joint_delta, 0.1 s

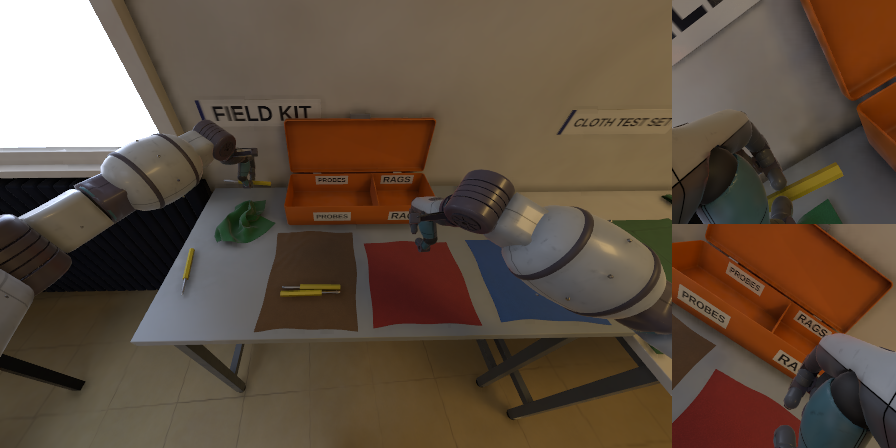R joints 60 54 -43 129 37 -87 54, 625 -216 963, 0 0 -100, 100 2 0, 10, tips 24 36 133, 26 79 135, 9 54 92. L joints 89 42 -67 74 50 -60 37, 933 315 922, 0 0 -100, -100 -6 0, 1, tips 24 -42 133, 27 -71 135, 9 -55 81. Torso joints 481. Base. Head 0 45. Camera 197 0 1446, 71 0 -71, 0 -100 0

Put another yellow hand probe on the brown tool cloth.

R500500500500500499500500t500500500i500500500m500500500 L485527505560491484527499t500497499i500503499m500501500 B500500500
